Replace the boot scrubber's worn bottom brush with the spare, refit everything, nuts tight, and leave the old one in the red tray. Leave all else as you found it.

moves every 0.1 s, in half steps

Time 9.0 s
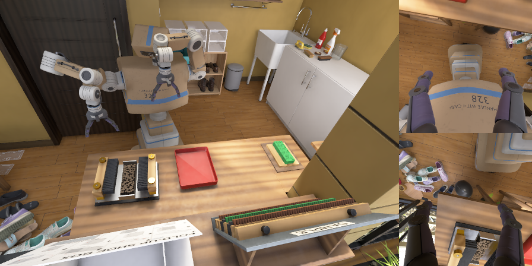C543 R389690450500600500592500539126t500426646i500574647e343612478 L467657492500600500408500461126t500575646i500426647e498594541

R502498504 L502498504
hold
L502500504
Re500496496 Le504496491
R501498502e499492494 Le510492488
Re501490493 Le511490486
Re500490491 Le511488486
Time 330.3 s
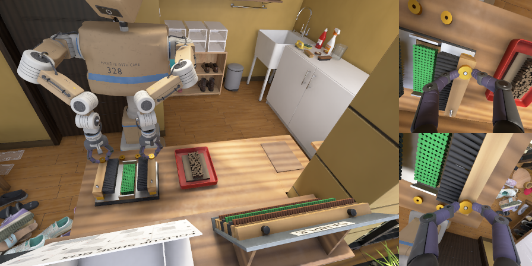C543 R403691406500600500410500457021t500482645i500520646e361591427 L458692416500600501591500541021t500519645i500481646e492597449

R496496506500610500500 L501496502500606500500
R497496508500610500500 L501496502500606500500
R499496507500608500500 L501496502500604500500e487476500
R499496507500610500500 L501496502500604500500
R502496508500610500500 L502496504500604500500
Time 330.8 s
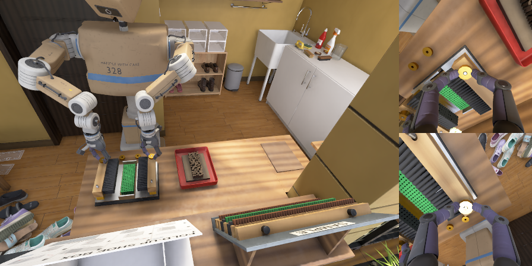C543 R402691406500600499420500560021t500482645i500519646e358598426 L458692416500600500580500440021t500518645i500481646e489590449

R504496507502608499500e504512500 L502496504500602500500e496500500
R504496507502612499500e506504499 L502496504500606500500
R505496506500610500500e507502501 L502496504500606500500e497506499
R505496506500606500500e507502501 L502496504500602500500e497510499
R506496504500580500500e508502503 L502496504500578500500
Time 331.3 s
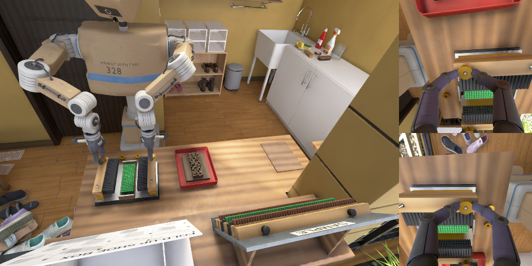C543 R402692406500600500497500600021t500482645i500519646e358599426 L457692416500600500507500400021t500518645i500481646e490590449

R506496504499556498500 L501496502500554500500
R508496503499544498500e504502500 L503496501500542500500e499506498
R507496501499542498500e507494501 L503496501501540502500
R507496501500542500500 L504496503501540502500
R507496501500542500500 L502496504500542500500
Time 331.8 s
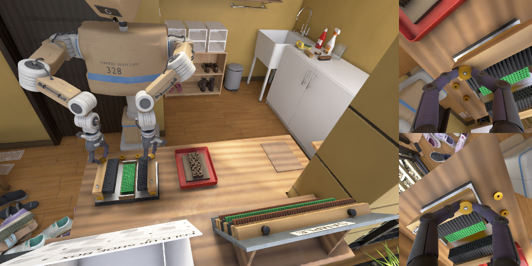C543 R402692407499600500539500592021t500482645i500519646e358599426 L457692416500600501465501407021t500518645i500481646e489590449

R507496501499542498500 L504496503499542498500e497506499
R506496499499542498500e504500500 L504496503498540501500
R506496499499542498500e506492499 L504496503498540501500
R506496499497542499500 L503496501500540500500e497502499
R506496499497542499500 L503496501500540500500
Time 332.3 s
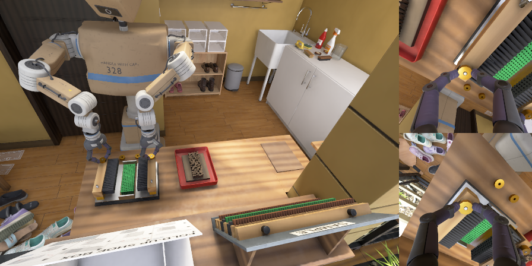C543 R402692407500600500570500571021t500482645i500519646e358599426 L457692416500600500432500426021t500518645i500481646e489590449

R507496496500542500500 L503496501500540500500
R507496496499542498500e506498499 L503496501500542500500
R505496497497542499500e505492502 L503496501500540500500e500504500
R504496496497532499500 L504496503500530500500
R504496496499522498500 L501496502500520500500
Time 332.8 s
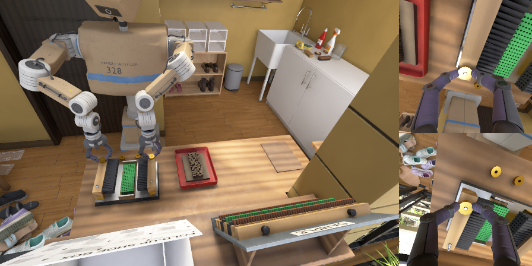C543 R402692407500600501590500544021t500482645i500519646e358598426 L457692416500600500412500453021t500518645i500481646e489590449

R504496496499518498500 L501496502500516500500
R504496496498516501500 L502496504500514500500
R503496496498516501500 L502496504500514500500
R502496499498516501500 L502496504500514500500
R502496499497514499500 L502496504500516500500
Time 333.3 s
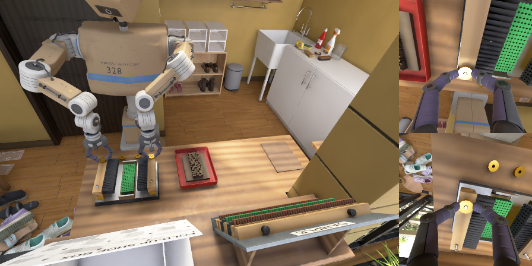C543 R402692407500600501595500531021t500482645i500519646e358599426 L457692416500600500407500464021t500518645i500481646e489589449

R502496499499514498500 L501496502500516500500
R503496501500514500500 L501496502500514500500e504508498
R503496501500516500500e509494500 L502496504498514501500
R503496501498516501500 L502496504498516501500
R503496501497514499500 L502496504500516500500e502506499
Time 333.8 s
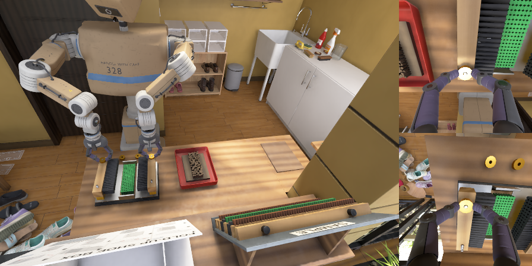C543 R402692406500600500598500519021t500482645i500519646e358599426 L457692416500600500403500476021t500518645i500481646e490590449

R503496501499514498500 L502496504500516500500
R501496502500516500500 L502496504500514500500
R501496502500516500500 L501496502500516500500
R501496502500516500500 L501496502500516500500
R501496502500516500500 L502496504500514500500
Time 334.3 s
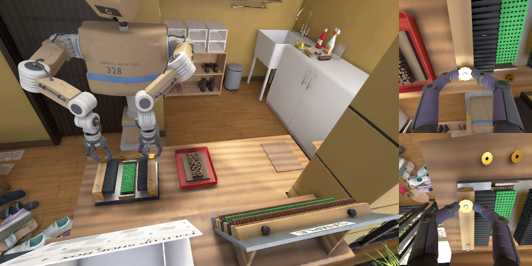C543 R402692406500600500600500507021t500482645i500519646e358599426 L457692416500600500401500489021t500518645i500481646e489590449

R501496502500516500500t500527486i500459475 L502496504500514500500
R501496502500514500500 L502496504500516500500
R501496502498514501500e507496501 L502496504500516500500
R502496504498516501500 L502496504500516500500e504510498
R502496504500516500500e507492501 L502496504500516500500
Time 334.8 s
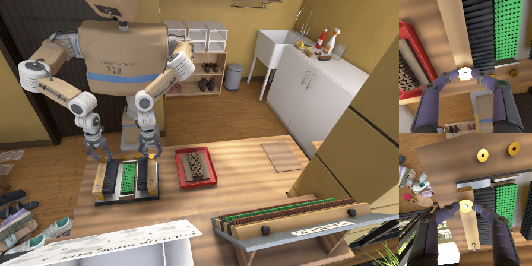C543 R402692406500600500600500495021t500482645i500519646e358599426 L457692416500600500400500501021t500518645i500481646e489590449

R501496502500516500500 L502496504500516500500
R501496502500516500500 L502496504500516500500
R502496504500514500500 L502496504500516500500
R502496504500496500500 L502498504500498500500
hold
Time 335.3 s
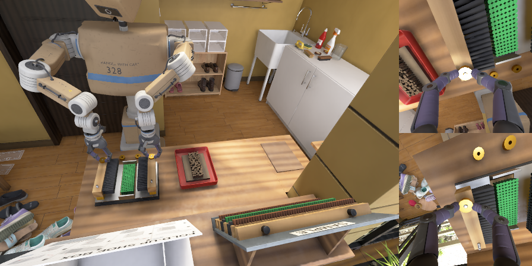C543 R402692406500600500599500487021t500482645i500519646e358599426 L457692416501600500400501509021t500518645i500481646e489590449

L502496504
hold
hold
R501496502500518500500
R501496502500536500500
R501496502498542501500e505498502
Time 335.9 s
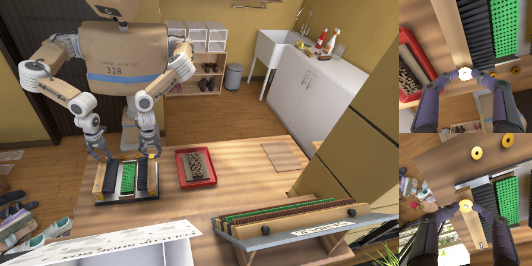C543 R402692406500600501597500477021t500482645i500519646e358599426 L457692416501600500400501507021t500518645i500481646e489591449

R501496502498540501500
R502496504500532500500
R501496502500522500500
R499496503500496500500 L502498504500500500500
hold
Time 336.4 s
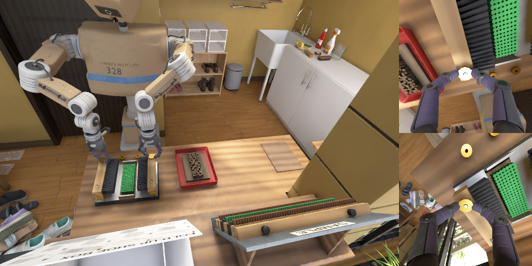C543 R402692406500600500591500460021t500482645i500519646e358599426 L457692416501600500400501506021t500518645i500481646e489591449

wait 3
Rt500521491i500467484 Lt500479490i500532484
Rt500507497i500488496 Lt500492497i500512496
Rt500499500i500501500 Lt500501500i500499500
Rt500497500i500503500 Lt500503500i500497500
Rt500496500i500504500 Lt500504500i500495500
R502498504 Lt500506500i500493500
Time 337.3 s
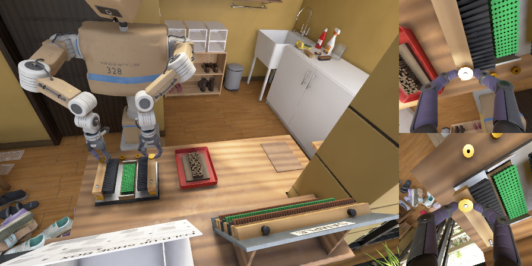C543 R402691406500600500592500461029t500477645i500523646e358599426 L458692416501600500400501507030t500523646i500477646e489591449

Rt500498500i500502500 Lt500506500i500495500
Rt500498500i500502500 L499496503t500503500
R499494503t500498500 L499492503
R499482503e504482500 L499474503500496500500
R497470504i500501500e503466501 L501460506500490500500
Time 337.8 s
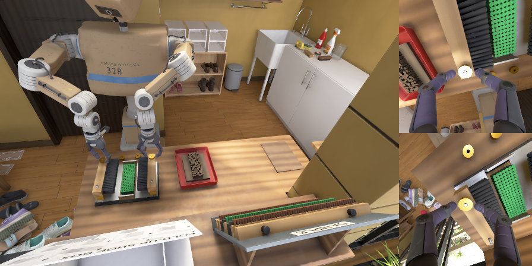C543 R403689406500600500592500461034t500474646i500525646e358598426 L457688416500600500400500505038t500528646i500473646e490589449

R490462507 L502464513500470500500
R477464512 L502480517500448500500
R459472516 L503494523500424500500
R445480519t500499500 L503498528500408500500
R436480520500498500500 L503498532500400500500
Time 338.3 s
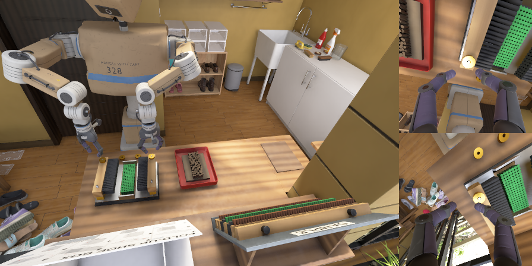C543 R393682409500600500592500461035t500474646i500526646e349591426 L458685421500600500416500445038t500528646i500473646e495589450

R431480523e437470509 L503498532499398498500
R432482525e439468512 L504498530499400498500
R432480525 L504500531500400500500e514508502
R433480522 L504500530500400500500e510500502
R431482523501498502500 L502498530500400500500e510498502
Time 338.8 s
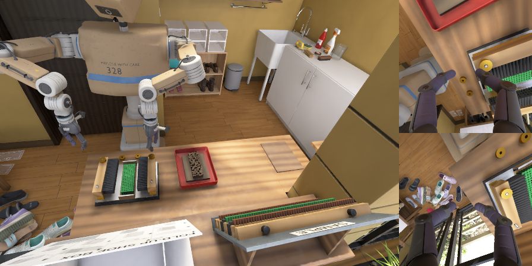C543 R374678415500600500592499462036t500473646i500526646e330585429 L458685429500600500494500400038t500528646i500473646e501592450

R434482524 L502498530500400500500e510500502
R436482523 L504498530500400500500e510496502
R445482520 L504500530500406500500e505498502
R457486517 L504500525500422500500
R470490512 L503510514500452500500
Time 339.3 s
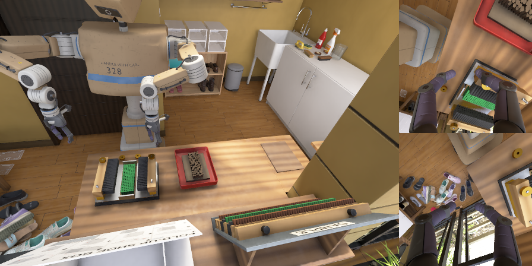C543 R359674419500600500593500463036t500473646i500526646e315583436 L459686435500600500567500425038t500528646i500473646e503592451

R481492507500498500500 L502518508500478500500
L503514505
R499496503
hold
L501498502
R502498504
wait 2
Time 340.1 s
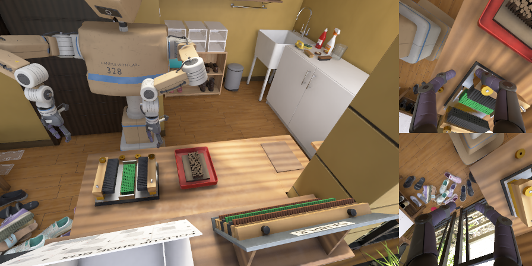C543 R357674420500600500593500463036t500473646i500526646e312583437 L459689435500600500570500429038t500528646i500473646e503595451

hold
R504496503
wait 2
R502498504
hold
B500499496
B498495484
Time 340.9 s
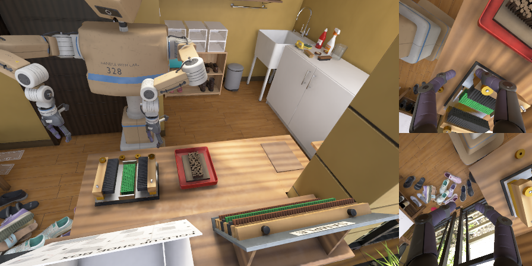C543 R357674420500600500593500463036t500473646i500526646e310583439 L458689435500600500570500428038t500528646i500473646e501595449

B496490467
B494485451
B493482440
B493481433
B493481433
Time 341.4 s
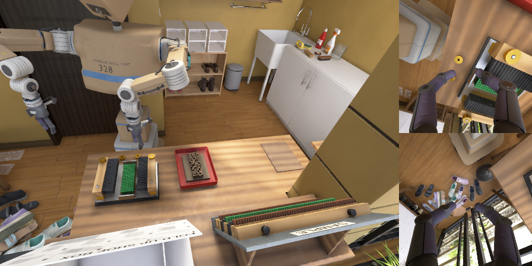C543 R333674434500600500585500447036t500473646i500526646e291583460 L435689431500600500556500417038t500528646i500473646e482595438

B493482438
B494485449
B495488462
B497494480
hold
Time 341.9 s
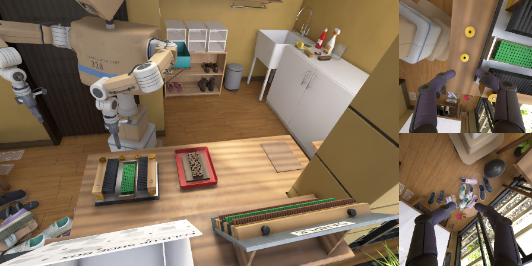C543 R313674451500600499575499434036t500473646i500526646e277583483 L413689431501600500542500409038t500528646i500473646e461595430

hold
hold
hold
L500500504
L502520504
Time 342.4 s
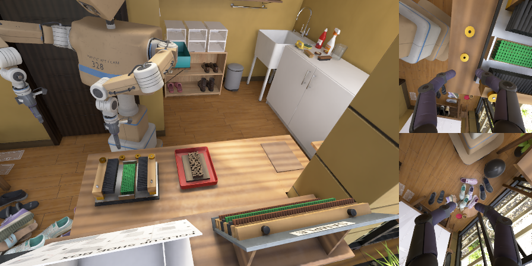C543 R313674451500600500575500434036t500473646i500526646e277583483 L414689431500600500542500409038t500528646i500473646e461596430

L502544504
L502570504
L501588506
L501584506
L502572504
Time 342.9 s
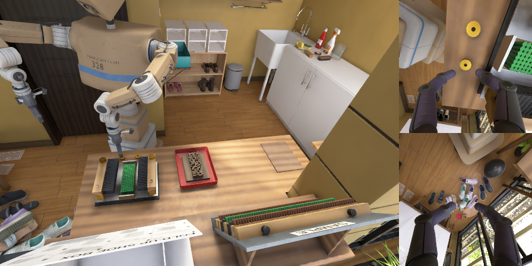C543 R314674451500600500575500434036t500473646i500526646e277583483 L414708432501600501542500409038t500528646i500473646e458608431

L502550504
L504532503
L504514503
hold
L501498502
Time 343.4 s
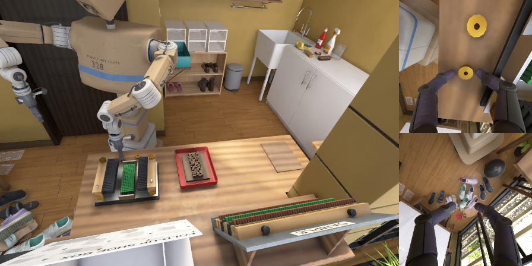C543 R314674451500600500575500434036t500473646i500526646e277583483 L413716432500600500542500409038t500528646i500473646e457614432

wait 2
Lt500496500i500504500
hold
Lt500496500i500504500
Lt500496500i500504500
Lt500496500i500504500
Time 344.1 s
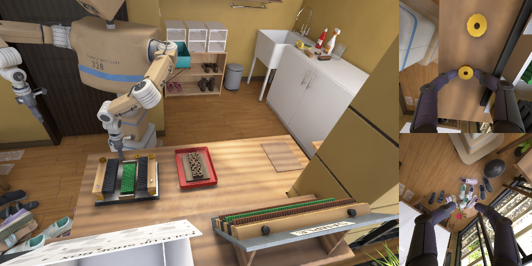C543 R314674451500600500575500434036t500473646i500526646e277583483 L413716432500600500542500409029t500523646i500477646e457614432

Lt500496500i500504500
Lt500499500i500501500
Lt500495498i500508497
Lt500490496i500515494
Lt500488495i500519493
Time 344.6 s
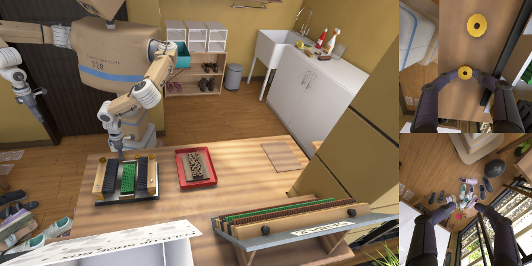C543 R314674451500600500575500434036t500473646i500526646e277583483 L413716432500600500542500409024t500520645i500480646e457614432

L504492503
L504470503t500488496
L503442501500496500500
L508416494500486500500e520442490
L516400488500474500500e529432490
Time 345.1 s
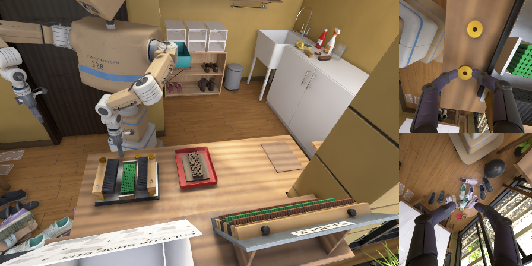C543 R314674451500600500575500434036t500473646i500526646e277583483 L414705431500600500546500411023t500519645i500480646e459607431

L532408475500450500500e540442491
Re501504497 L545430464500428500500e547452495
L552456456500412500500e547466499
L556474452502404499500e548484498
L557486449500402500500e546498502
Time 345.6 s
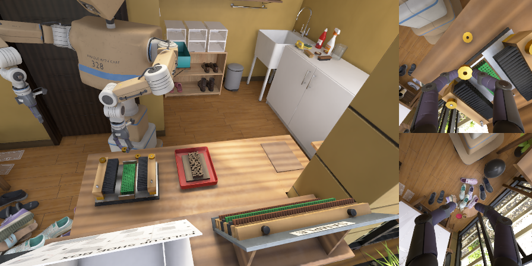C543 R314674451500600500575500434036t500473646i500526646e277583483 L425689421500600500591500459023t500519645i500480646e472596430

L556488452500402500500e539488503
L556488452500402500500e538490504
L557486449500400500500e538500504
L559488453499402498500e529500504
R503496501 L556486452497402499500e524492504
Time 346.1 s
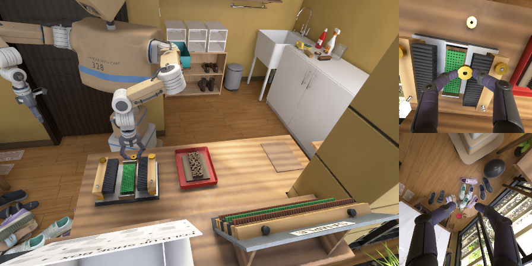C543 R314674451500600500575500434036t500473646i500526646e277583484 L440687408500600501589500546023t500519645i500480646e483594431

L556488452497400499500e520496504
L556488452500402500500e517502503
L556486452500402500500e510498502
L556486452499402498500e502500499
L555486453497402499500e500506500
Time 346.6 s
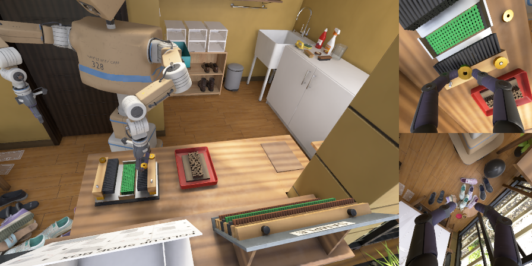C543 R314674451500600500575500434036t500473646i500526646e277583483 L455684394500600501517499598023t500519645i500480646e487593432

L555488453497404499500e492510497
L550488457500414500500
L540490464498428501500
L525506483499454498500
L511516495499482498500
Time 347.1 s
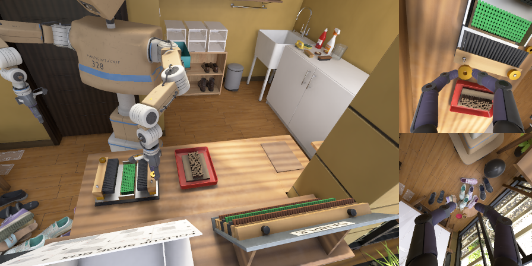C543 R314674451500600500575500434036t500473646i500526646e277583483 L467683384500600501449499586023t500519645i500480646e485596431

L503512501
L499502503497500499500
hold
hold
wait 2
L501498506
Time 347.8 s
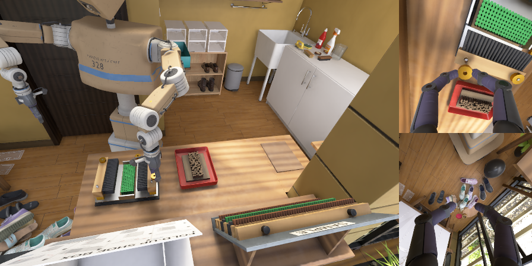C543 R314674451500600500575500434036t500473646i500526646e277583483 L467685383500600500447500585023t500519645i500480646e485598431

L499498507
hold
hold
hold
L499498503500498500500
L495498503500496500500
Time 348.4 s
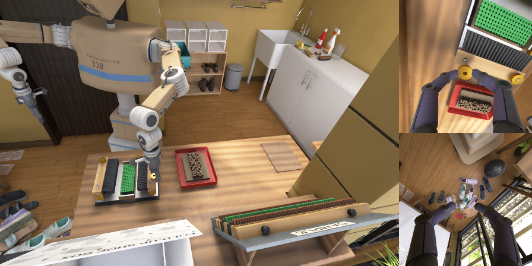C543 R314674451500600500575500434036t500473646i500526646e277583483 L467685383500600500447500585023t500519645i500480646e485598431

L492500502500494500500
L491502500500494500500
L491502500500494500500
L491502500500494500500
L491504500498494501500
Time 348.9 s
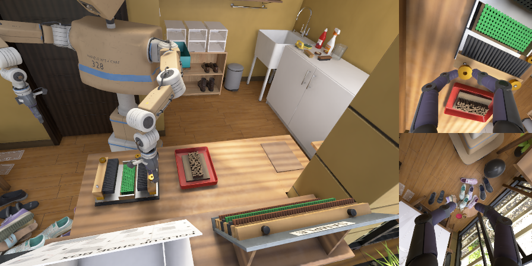C543 R314674451500600500575500434036t500473646i500526646e277583483 L464686382500600500442500582023t500519645i500480646e481599430

L496506502498496501500
L500508504
L500508504
L502506504
L502506504
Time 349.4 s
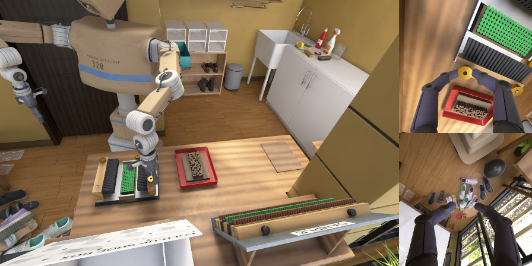C543 R314674451500600500575500434036t500473646i500526646e277583483 L464689382500600500441500580023t500519645i500480646e480601430

L500506504
L500504504
hold
hold
hold
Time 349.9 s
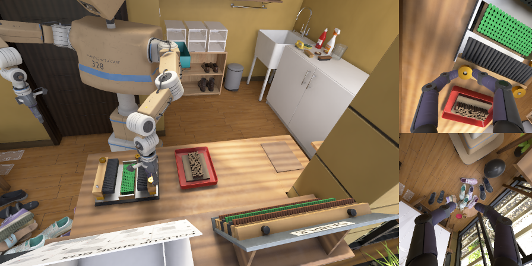C543 R314674451500600500575500434036t500473646i500526646e277583483 L464691382500600500441500580023t500519645i500480646e480602430

L499496503500550500500
L499496503500600500500
L499496503500620500500
L499496503500622500500
L500496504500624500500
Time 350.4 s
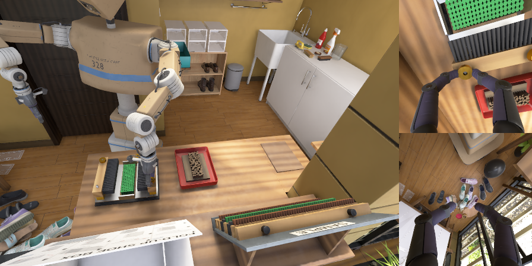C543 R314674451500600500575500434036t500473646i500526646e277583483 L464691382500600500515500599023t500520645i500480646e479599430

L500496504500624500500
L500496504500624500500e494500501
L498496505500624500500e494510501
L500496504500624500500
L500496504500624500500e491502500
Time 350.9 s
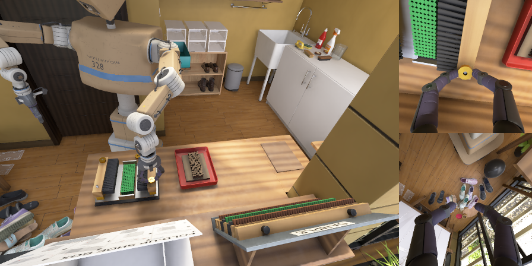C543 R314674451500600500575500434036t500473646i500526646e277583483 L464691381500600500596500529023t500520646i500480646e480598430

L501496506502624499500e487504500
L501496506502622499500e487508497
L501496506500620500500
L501496506500622500500e493506499
L501496506500624500500
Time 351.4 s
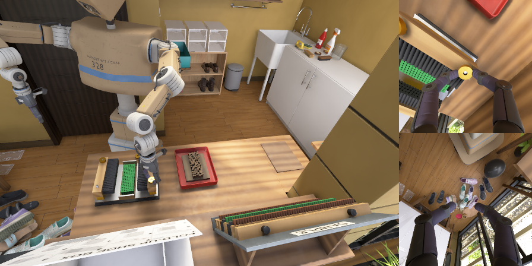C543 R314674451500600500575500434036t500473646i500526646e277583483 L464691381500600500567500425023t500520646i500480646e480598430

L503496505500620500500e493508499
L503496505500622500500
L503496505500622500500e492506497
L503496505500620500500e491508500
L503496505500620500500
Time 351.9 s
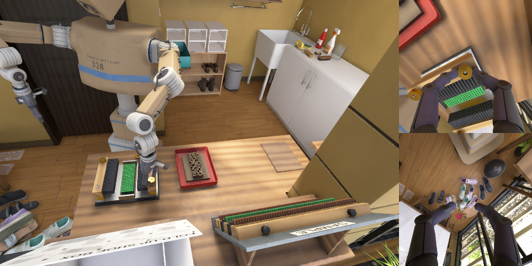C543 R314674451500600500575500434036t500473646i500526646e277583483 L463691382500600500462500407023t500520646i500481646e480598430

L502496504500622500500e488502499
L504496503500622500500e489510496
L504496503500622500500e489508501
L502496504500620500500
L502496504498620501500
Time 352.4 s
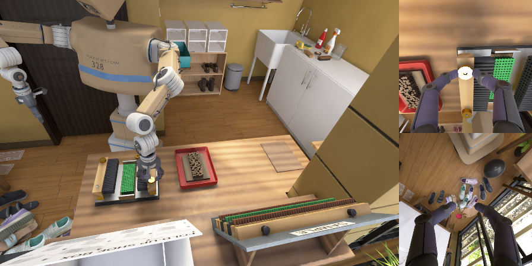C543 R314674451500600500575500434036t500473646i500526646e277583483 L464691382500600501400500493023t500520646i500481646e479597430

L501496502498616501500
L501496502500574500500
L501496502
hold
hold
Lt500494498i500509497
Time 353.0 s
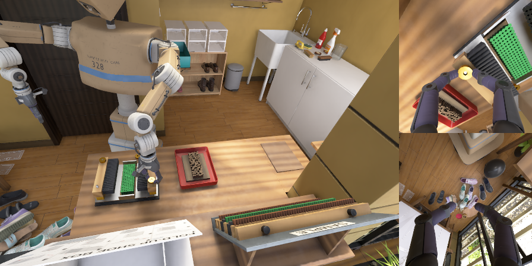C543 R314674451500600500575500434036t500473646i500526646e277583483 L464691382500600501411500546023t500520646i500481646e479594430

L501496502500494500500t500499500i500501500
L501496502500488500500t500502500i500498500
L502496504498478501500t500503500i500497500
L502498504497442499500
L500498504500402500500
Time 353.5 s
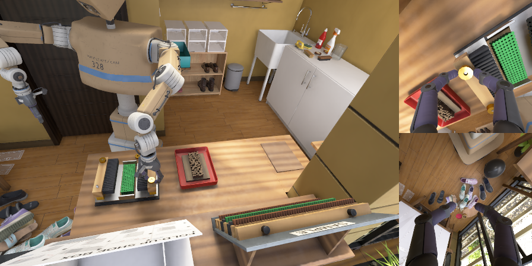C543 R314674451500600500575500434036t500473646i500526646e277583483 L464691382500600500403500526029t500523646i500478646e480595430

L500498504500382500500t500501500i500499500
L501498506500378500500i500499500
L501498506500380500500
L502498504500382500500
L503498505500382500500
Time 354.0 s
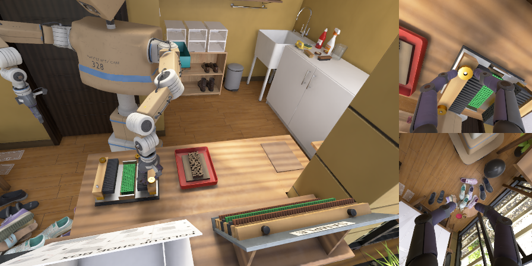C543 R314674451500600500575500434036t500473646i500526646e277583483 L464691381500600500432500427031t500524646i500476646e480601430

L501496506500380500500i500499500
L500496504500380500500e488506499
L500498504500378500500
L500496504500378500500t500501500e488502499
L501498506500378500500e490502498
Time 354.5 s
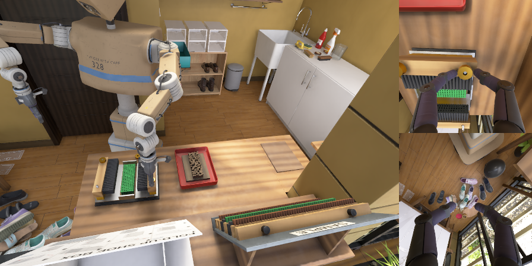C543 R314674451500600500575500434036t500473646i500526646e277583483 L464691381500600500535500407032t500524646i500476646e480603430

L501496506500380500500e490502498
L501498506500380500500e490502498
L501498506500380500500e490502498
L500496504500382500500e488502499
L502496504500380500500e488500499
